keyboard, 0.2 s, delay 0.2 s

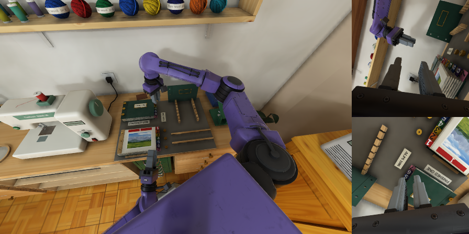R -109 467 460, -1 100 0, -62 -1 -79, 16. L -109 547 191, 6 -33 94, 13 94 32, 36. Base. Head -31 54. Camera 1425, 0 81 59, 100 0 0

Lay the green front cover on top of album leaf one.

R> d37 f1 w31 q8 L> a9 r6 i7 e4
